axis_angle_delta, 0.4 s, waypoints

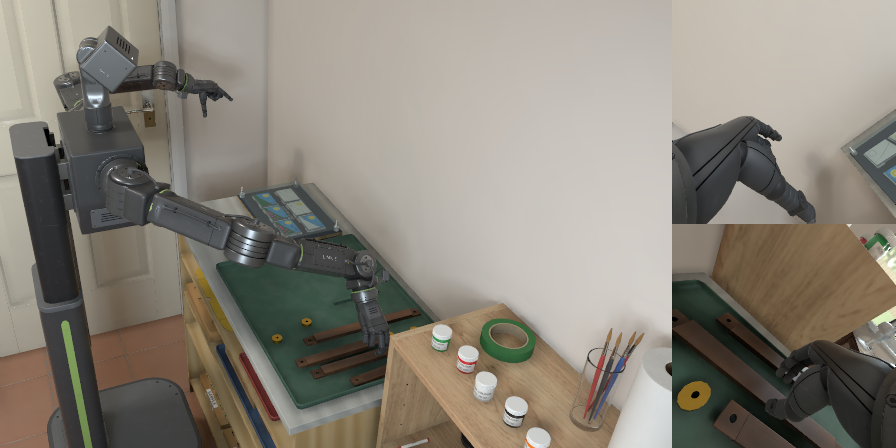R 562 -547 887, 0 0 -100, 1 -100 0, 29, tips 13 18 105, 20 60 105, 5 60 106, -8 34 56, -18 33 50. L 463 391 1156, 41 4 -91, -91 -8 -42, 60, tips 12 10 103, 13 -89 104, 6 -37 62, -8 -34 56, -18 -33 50. Base. Camera -126 -1619 2000, 39 76 -52, 90 -43 6

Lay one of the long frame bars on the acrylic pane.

right position: 0.0 0.0 -2.8; gripper: 3.0; thumb: 0.0 0.0 0.0; index: 0.0 0.0 0.0; middle: 0.0 0.0 0.0; ring: 0.0 0.0 0.0; little: 0.0 0.0 -0.1
left position: 0.0 0.0 0.0; gripper: 6.0; thumb: 0.0 0.0 0.0; index: 0.0 0.0 0.0; middle: 0.0 0.0 0.0; ring: 0.0 0.0 -0.1; little: 0.0 0.0 0.0
base: 0.0 0.0 0.0
